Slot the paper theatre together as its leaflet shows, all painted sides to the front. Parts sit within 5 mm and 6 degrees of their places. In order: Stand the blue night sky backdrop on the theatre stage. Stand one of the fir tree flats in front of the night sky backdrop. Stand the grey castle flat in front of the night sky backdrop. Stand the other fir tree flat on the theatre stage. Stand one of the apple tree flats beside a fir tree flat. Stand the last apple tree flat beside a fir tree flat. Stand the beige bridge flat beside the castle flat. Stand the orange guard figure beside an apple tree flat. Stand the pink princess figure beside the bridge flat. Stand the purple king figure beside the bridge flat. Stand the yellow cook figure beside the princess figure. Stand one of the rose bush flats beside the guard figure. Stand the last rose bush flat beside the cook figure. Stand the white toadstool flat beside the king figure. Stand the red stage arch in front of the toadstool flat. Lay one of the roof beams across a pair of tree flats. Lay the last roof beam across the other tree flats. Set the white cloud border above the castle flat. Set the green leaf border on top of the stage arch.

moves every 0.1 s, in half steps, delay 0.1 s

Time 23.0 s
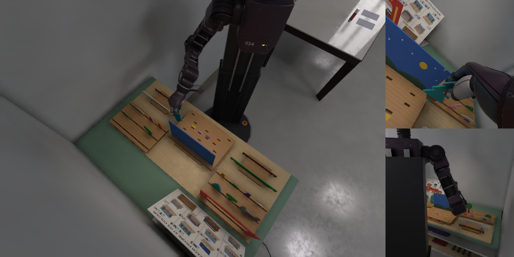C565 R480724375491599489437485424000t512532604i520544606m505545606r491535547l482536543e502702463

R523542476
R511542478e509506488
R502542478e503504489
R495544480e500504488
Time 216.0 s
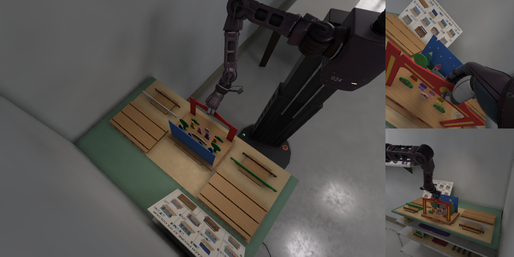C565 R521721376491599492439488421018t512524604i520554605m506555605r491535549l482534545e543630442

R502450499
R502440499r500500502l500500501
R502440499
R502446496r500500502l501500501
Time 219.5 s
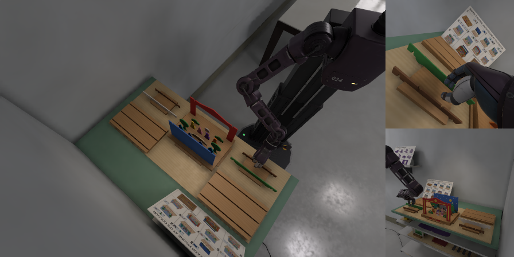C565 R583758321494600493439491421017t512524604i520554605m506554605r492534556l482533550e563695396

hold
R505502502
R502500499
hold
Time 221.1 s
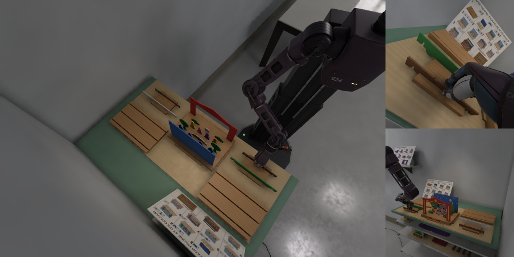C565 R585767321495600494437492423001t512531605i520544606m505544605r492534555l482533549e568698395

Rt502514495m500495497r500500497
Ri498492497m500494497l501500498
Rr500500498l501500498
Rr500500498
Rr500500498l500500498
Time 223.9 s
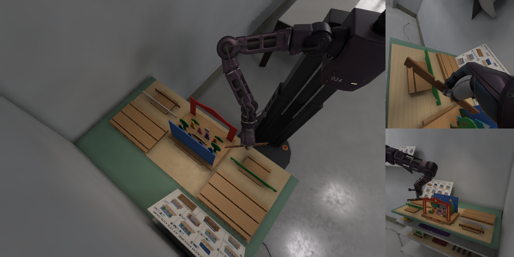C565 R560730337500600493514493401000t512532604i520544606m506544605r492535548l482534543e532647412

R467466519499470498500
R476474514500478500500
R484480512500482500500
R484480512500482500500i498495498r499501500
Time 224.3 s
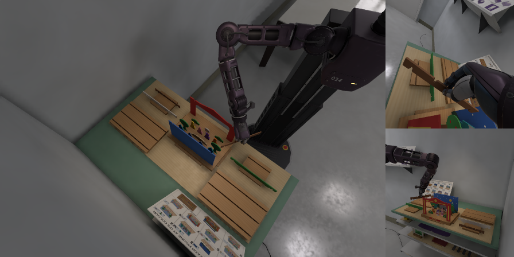C565 R553724341502600493532493406000t512532604i521543605m506544605r492536547l482535543e531638414

R482480513500480500500
R478474515500474500500
R473470513500470500500
R468466513500466500500
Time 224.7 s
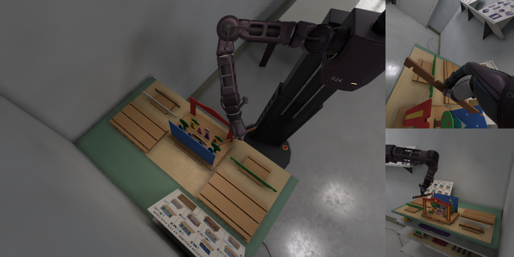C565 R548719344503600493546493412000t512532604i520544605m506544605r491536547l482535543e531634417

R463464512500462500500
R457468506500460500500
R454474496500460500500
R456492483502468499500
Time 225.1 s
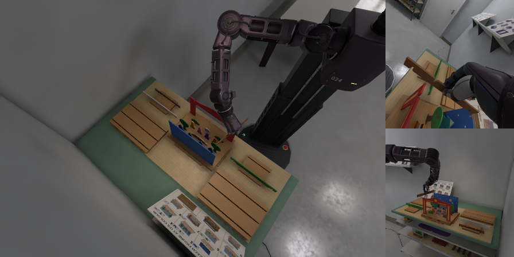C565 R540713346504600494567492427000t512532604i520544605m506544605r491536547l482535543e531634416

R462508473502478499500
R472518470500488500500
R479520475e495520464
R489514485
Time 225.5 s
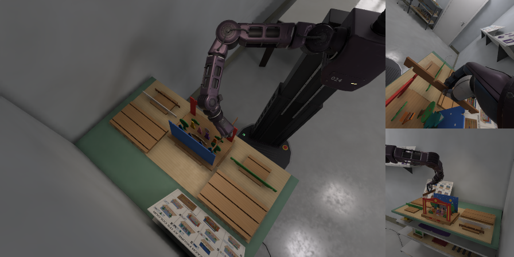C565 R533714342506600495577492437000t512532604i520544605m506544605r491536547l482535543e530639410

R497504495501500502500
hold
hold
Rt503513496i498494498
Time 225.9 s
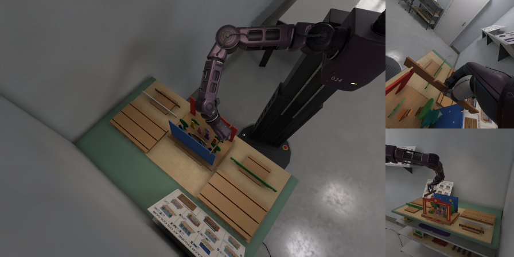C565 R531716340506600495577492437000t512532604i520544605m506544605r491536547l482535543e529640407

R502502499
R504506500498506501500
R505508502498508501500
R505508502
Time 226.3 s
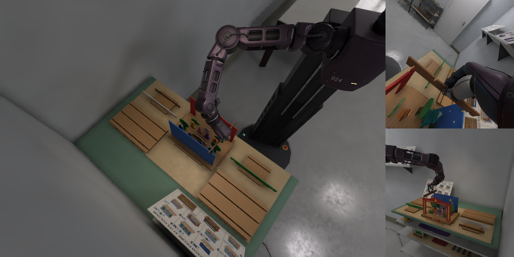C565 R531717340505600494576492435000t513532604i520544606m506544605r491536547l482535543e529640408

R503510501
R502512499
R502512499
R502510499
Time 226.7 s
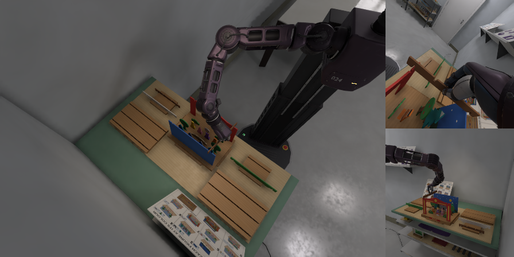C565 R531719340505600494575492434000t513532604i520544606m506544605r491536547l482535543e530641407

R504510500
R504510500t501513495i499493497
R503512501
R502512499
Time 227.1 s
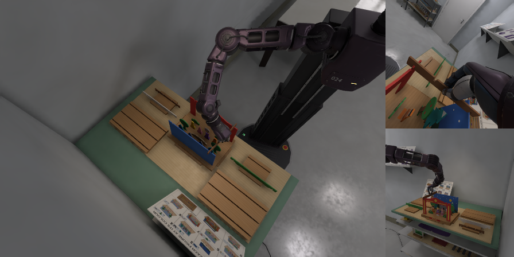C565 R531721340505600494575492434000t513532604i520544606m506544605r491536547l482535543e530642406

R502512499
R503498501
hold
hold
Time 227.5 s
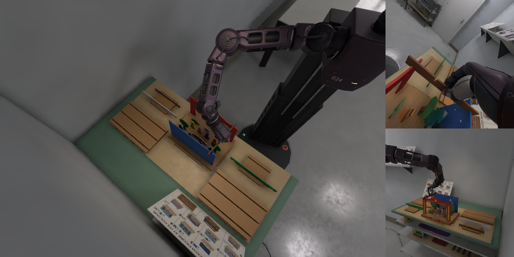C565 R531722340505600494575492434000t513532604i521544605m506544605r491536547l482535543e530642406

hold
hold
hold
R502488499
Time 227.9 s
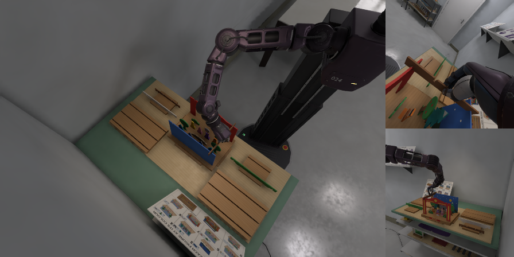C565 R531722340505600494575492434000t513532604i521544605m506544605r491536547l482535543e530642406

R502480499
R502476499
R504478500
hold
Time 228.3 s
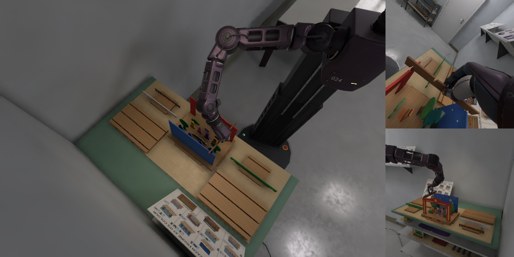C565 R531718340505600494575492434000t513532604i521544605m506544605r491536547l482535543e530640408

hold
R502498499
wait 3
R503502498503496501500
R502502496505496502500
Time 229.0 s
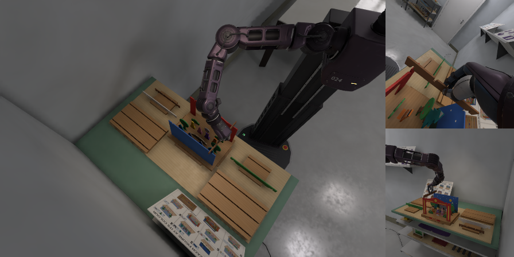C565 R531718340505600495576493435000t513532604i521544605m506544605r491536547l482535543e530640408

hold
R502502499
R503508501
R503512501
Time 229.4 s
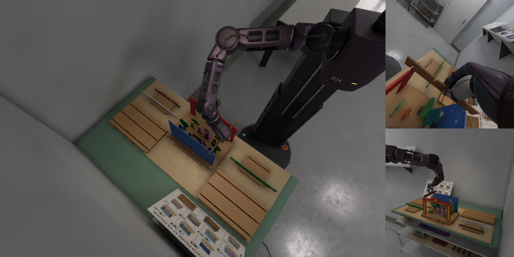C565 R531718340505600497576494436000t513532604i521544605m506544605r491536547l482535543e529641406

R504512500
R504510500i498494498m498494497
R502510499
R502512499
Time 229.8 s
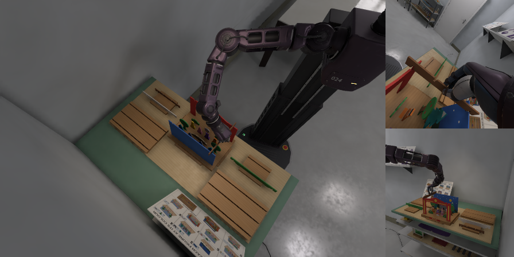C565 R531721340505600497576494436000t513532604i521544606m505544605r491536547l482535543e530642406

R502512499
R503510501m500495498
R503508501
R503506498
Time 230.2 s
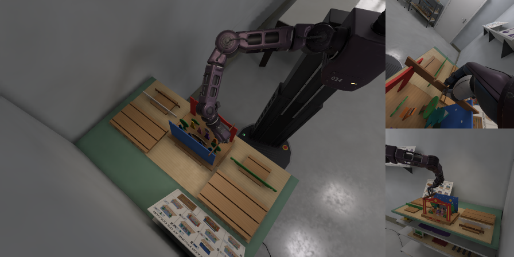C565 R531723340505600497576494436000t512532604i521544606m504545605r491536547l482535543e530643405

R503506498
R502506499
R503506501
hold
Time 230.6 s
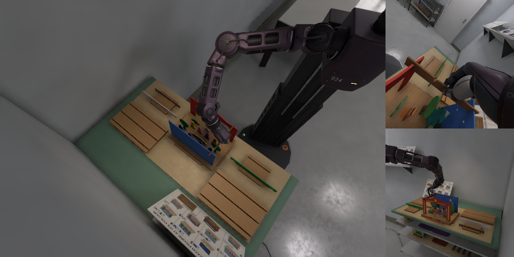C565 R531725340505600497576494436000t512532604i521544606m504544606r491536547l482535543e530644404

hold
hold
Rt501507498i499497499m500497499
Rt500499500i500499500m500499500
Rt500498500i500502500m500502500
